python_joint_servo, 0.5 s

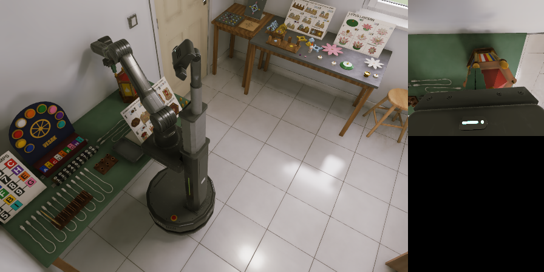R joints 14 56 48 0 75 -18, 692 -226 244, 0 0 -100, 6 -100 0, 1. Torso joints 506. Base. Camera -686 750 1469, 33 -53 -78, -84 -54 1
arm.servo_j([0.245, 0.980, 0.846, -0.004, 1.310, -0.308])
arm.gripper.move(0.001)
torso.move(0.506)
base.move(0.000, 0.000, 0.000)

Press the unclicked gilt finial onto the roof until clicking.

arm.servo_j([0.246, 0.983, 0.850, -0.004, 1.303, -0.309])
arm.gripper.move(0.000)
